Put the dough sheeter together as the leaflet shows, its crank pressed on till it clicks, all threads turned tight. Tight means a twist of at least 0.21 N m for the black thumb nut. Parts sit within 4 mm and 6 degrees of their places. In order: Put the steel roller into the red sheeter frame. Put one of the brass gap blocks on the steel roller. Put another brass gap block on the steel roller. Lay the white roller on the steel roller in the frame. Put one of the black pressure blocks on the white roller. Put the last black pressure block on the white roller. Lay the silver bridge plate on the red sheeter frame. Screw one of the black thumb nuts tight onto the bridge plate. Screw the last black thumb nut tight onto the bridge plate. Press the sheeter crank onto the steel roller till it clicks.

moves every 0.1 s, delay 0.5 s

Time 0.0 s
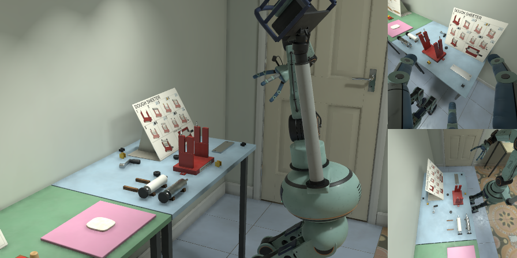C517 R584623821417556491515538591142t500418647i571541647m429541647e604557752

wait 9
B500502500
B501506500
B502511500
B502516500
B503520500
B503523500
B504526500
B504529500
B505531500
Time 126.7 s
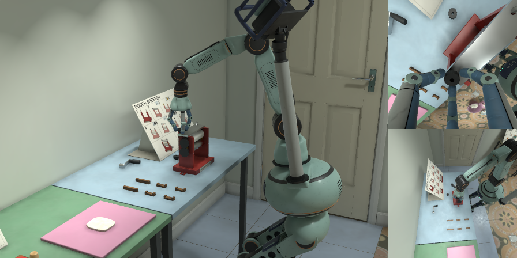C517 R484656756500600500593500463031t500477647i520511647m479512647e565560751

R500500500500555500500t500522489i472486482m525483482
R500500500501555500500m524483483
R500499500501556499500i474487484
R500499501500556499500
R500499501500556500500
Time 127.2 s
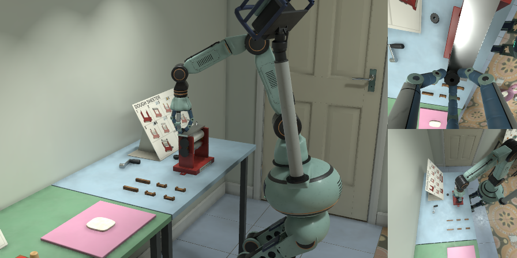C517 R484656756500600500548500412025t500479646i518509646m483512646e565560751

R500499501500557500500
R500499501500555500500
R500499501501555500500
R500499501501557500500
R500499501500556500500
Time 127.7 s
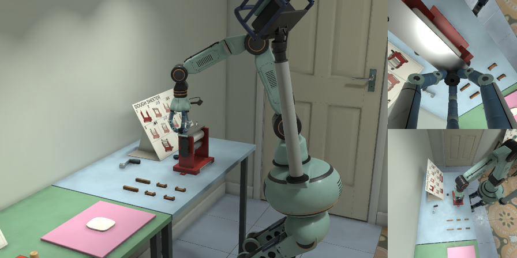C517 R484656756500600500447500415024t500480646i517509646m483512646e564560751

R500499501500555500500i473487483m523482484
R501499501500556500500
R501499501501556500500
R501499501501555500500
R501499501500556500500
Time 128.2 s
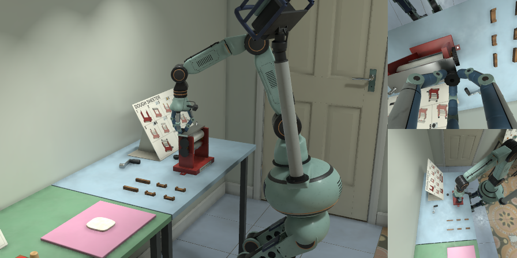C517 R484656756500600500400500494024t500480646i517509646m483511646e564560751

R501499501500557500500
R501499500500555500500
R501499500500555500500
R501499500500555499500
R501499500501556499500
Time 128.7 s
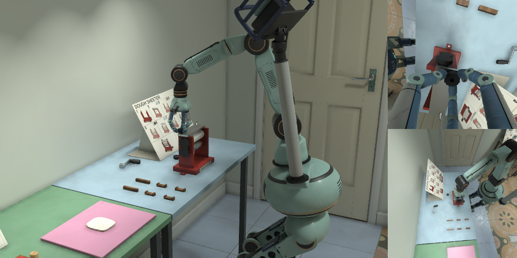C517 R484656756500600500455500589024t500480646i517509646m483511646e564560751

R501499500501556500500i473488484m523482484
R501499500500555500500
R501499500500556500500
R501499500501553500500
R501499499500533500500
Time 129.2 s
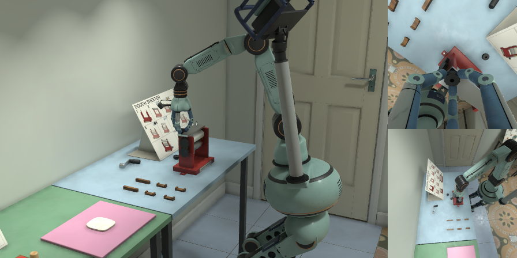C517 R484656757500600500555500583024t500480646i517509646m483511646e564560751

R500499499500512500500
hold
Rt500518492i478489487m521484486
Rt500514494i482491490m516487490
R500499499500497500500t500505498i494497497m506495497
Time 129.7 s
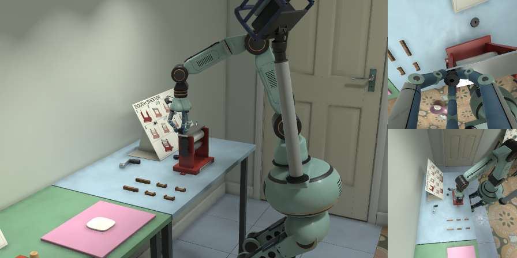C517 R484656757499600500599501517024t500480646i516510646m482510646e565560751

R500499499500490500500t500499500i501501500m499501500
R500499499500471500500t500497500i502502500m498502500
R500500500499452500500t500495500i504502500m496502500
R500500500499443500500t500495500i506502500m496503500
R500500500500440500500i506502500m497502500
R500500500500441500500i503501500
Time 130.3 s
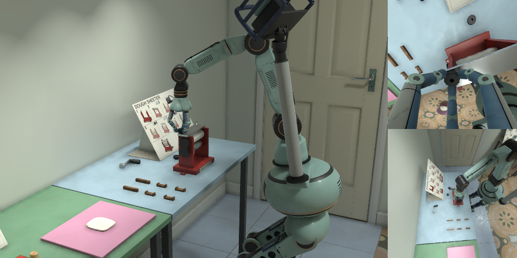C517 R484656757499600500597501522027t500478646i518511647m481511646e565560751

R500500500500442500500
R500500500500440500500
R500500500499441500500
R500500500499442500500
R500500501500442500500
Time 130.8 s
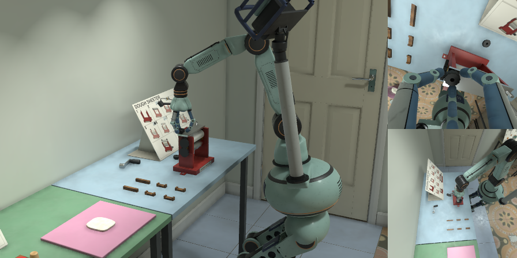C517 R484656756500600500542500591039t500473646i524514647m477514646e565560751

R500500500500442500500
R500500500500440500500
R500500500500440500500
R500500500499441500500
R500500500499442500500
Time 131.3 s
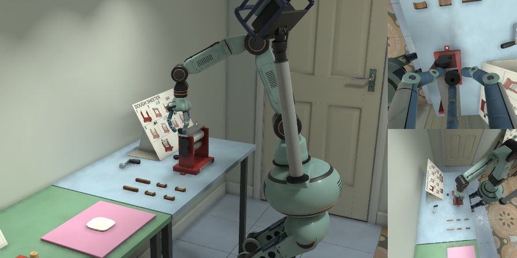C517 R484656756500600500438500578039t500472646i524514647m476514646e565560751

R500500500500441500500
R500500500500442500500
R500500500500440500500
R500500500500441500500
R500500500500442500500
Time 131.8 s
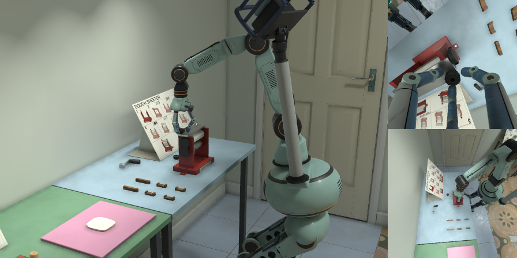C517 R484656756500600499406499466039t500472646i524514647m476514646e565560751

R500500500500441500500
R500500500499440500500
R500500500499441500500
R500500500500442500500
R500500500500442501500
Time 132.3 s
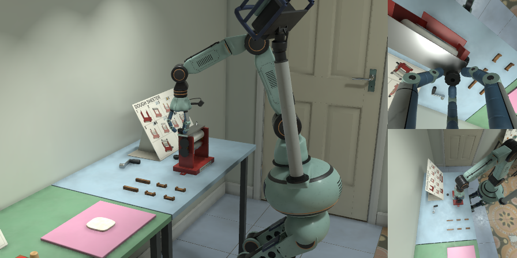C517 R484656756500600500476500403039t500472646i524514647m476514646e564560751

R500500500499446501500
R500500500500467500500
R500500500500487500500
R500500500500498500500
hold
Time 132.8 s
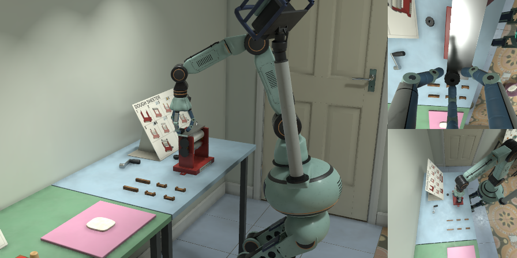C517 R484656756500600500578500437039t500472646i524514647m476514646e564560751

R500500500500501500500t500505500i495497500m504498500
R500500500500503500500
R500500500500506500500t500505500m504498500
R500500500500509500500t500505500i495497500m504497500
R500500500500512500500t500505500i495497500m504497500
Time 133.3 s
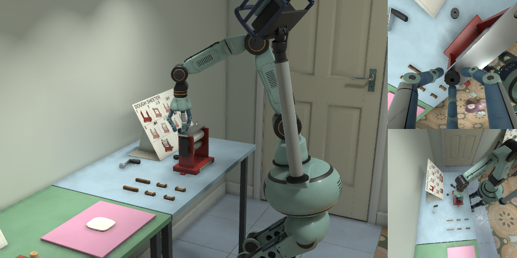C517 R484656756500600500596500473039t500472646i524514647m476514646e564560751

R500500500500518500500t500499500i498499500m501499500
R500500500500526500500t500508496i490495494m509494495
R500501500500539500500t500516492i480489488m519488489
R500501500501550500500t500522488i473486482m526484483
R500500500501554499500t500521490i474486484m525485484
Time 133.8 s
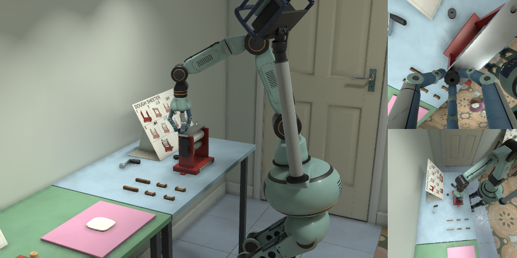C517 R484656756500600500593500463028t500478647i519511647m481511647e564560751

R500500500500556500500t500520490
R500499500500555500500
R500499500500556500500m524484484
R500500500500557500500
R500499500500557500500
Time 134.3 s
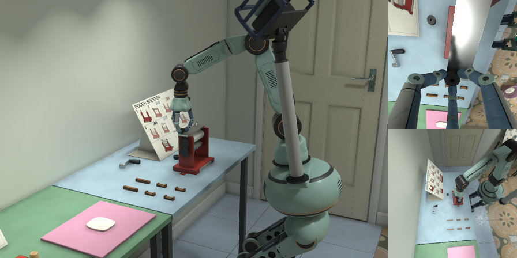C517 R484656756500600500538500408024t500480646i517510646m483511646e564560751

R500499500500556499500
R500500500500555499500
R500500501501556500500
R500499501501556500500
R500499500500555500500
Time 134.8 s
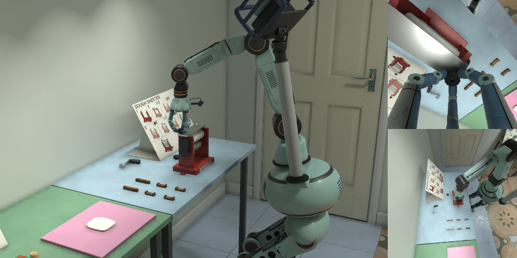C517 R484656756499600500447499415024t500480646i517510646m483511646e565560751

R500500501500556500500
R501499501500555500500
R501499500500557500500
R500500500500556500500
R500500500500556499500
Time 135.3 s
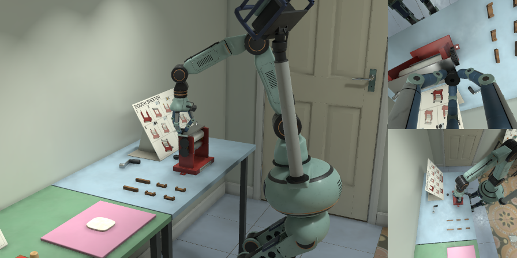C517 R484656756500600500401500515024t500480646i517509646m483511646e564560751

R501499500501555499500
R501500500501555500500
R501500500500555500500
R501499500500555500500i474487483m523483484
R500500500501556500500
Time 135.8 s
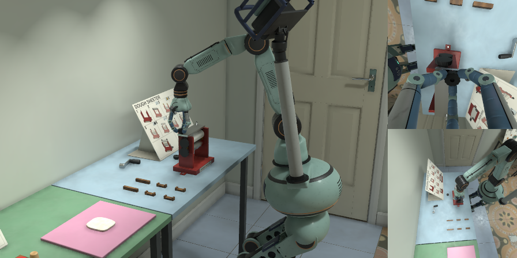C517 R484656756500600500455500589024t500480646i518509646m483511646e564561751

R501500500501556500500
R501499500500555500500
R500499500500553500500
R500499500500533500500
R500499500500511500500
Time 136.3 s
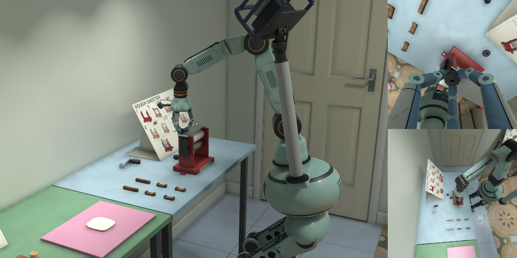C517 R484656756500600500556500583024t500480646i517510646m483510646e564560751

hold
hold
hold
hold
hold
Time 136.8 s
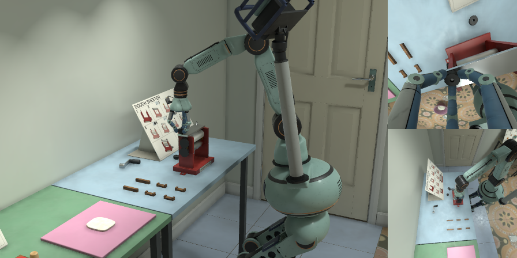C517 R484656757500600500599500517024t500480646i517510646m482510646e564560751

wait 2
R500498499500497500500t500510496i487493494m513492494
R500498499500491500500t500499500i499500500m501500500
R500499500500472500500t500498500i502501500m498501500
R500499500500452500500t500496500i503501500m497502500
R500500500500443500500i503501499m497502499
R500500500499441500500t500497500
R500500500499441500500i503501500
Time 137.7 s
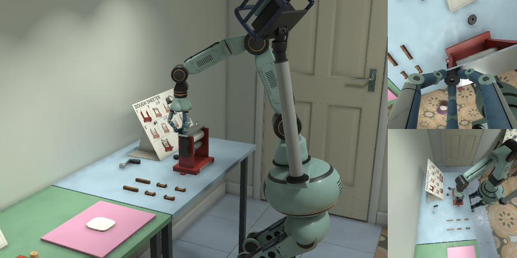C517 R484656757500600500598500520025t500479646i517510646m482510646e564560751

R500500500500441500500m499501500
R501500500500441500500t500499500i502501501m499501501
R500500500499440500500m499501501
R500500500499441500500t500499500i501501500
R500500500500441500500
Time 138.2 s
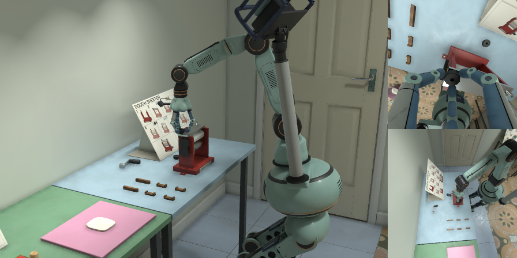C517 R484656756500600500532500595035t500474646i521512646m478512646e564560751

R500500500500442500500
R500500500499441500500
R500500500499441500500
R500500500500441500500
R500500500500442500500
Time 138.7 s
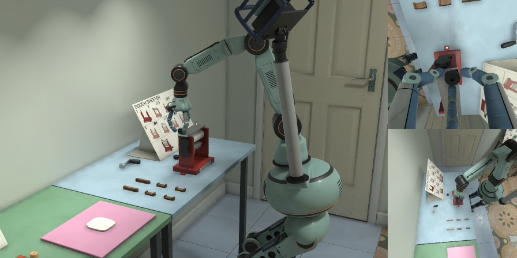C517 R484656756500600500429500570038t500473646i523514646m476513647e564560751

R500500500500441500500
R500500500499441500500
R500500500499442500500
R500500500500441500500
R500500500500441500500
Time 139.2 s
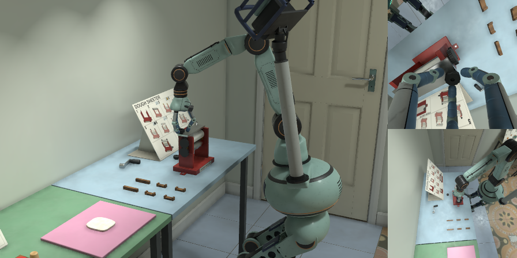C517 R484656756500600500403500478038t500473646i523514646m476513647e564560751

R500500500500441500500
R500500500499441500500
R500500500499440500500
R500500500500442501500
R500500500500442501500
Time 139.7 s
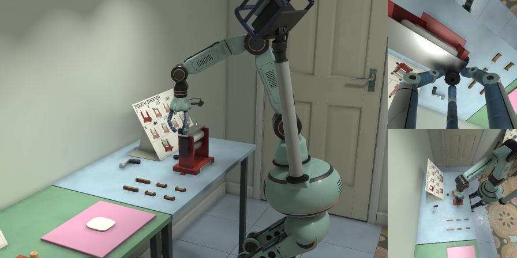C517 R484656756500600500488500401038t500473646i523514646m476513647e564560751

R500500500500445500500
R500500500500465500500
R500500500500488500500
hold
hold
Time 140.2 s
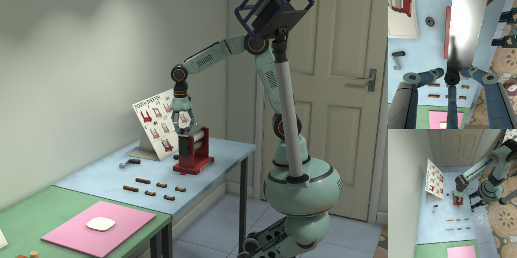C517 R484656756500600500583500445039t500473646i523514646m476513647e565560751

hold
hold
R500501500
hold
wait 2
R500500500500503500500t500504500i496498500m505498500
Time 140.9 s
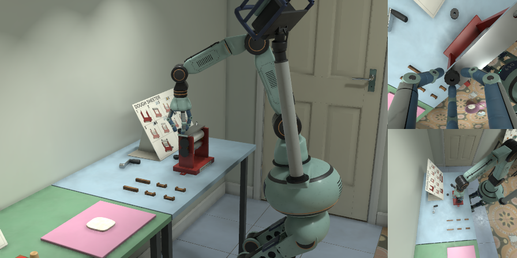C517 R484656756500600500596500473038t500473646i523514646m476513647e564560750

R500500500500506500500
R500500500500508500500t500504500m505497500
R500500500500511500500t500504500i496498500m505497500
R500500500500518500500t500504500i496498500m500499500
R500500500500527500500t500499500i499499500
R500500500500540500500t500507497i491495496m511493495
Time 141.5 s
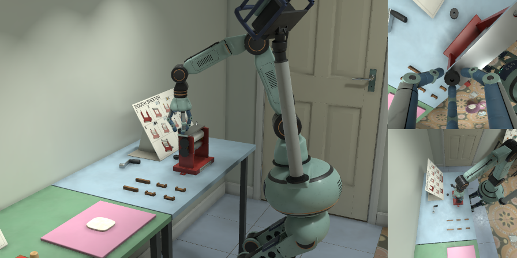C517 R484656756500600500595500469033t500476646i521513646m479512647e564560750

R500501500500549500500t500514493i483490490m519488489
R500500500500554500500t500517492i479489488m523486486
R500500500500555500500t500518491i477489486m523485485
R500500501501556499500t500520490i475488485m525483483
R500499501501557499500
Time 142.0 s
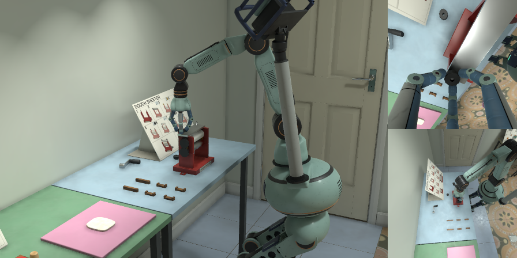C517 R484656756500600500578500437030t500477647i519511647m480512647e564560751

R500499500500557500500
R501499500500557500500
R501499500500556500500
R500500500500556500500
R501499500500556500500
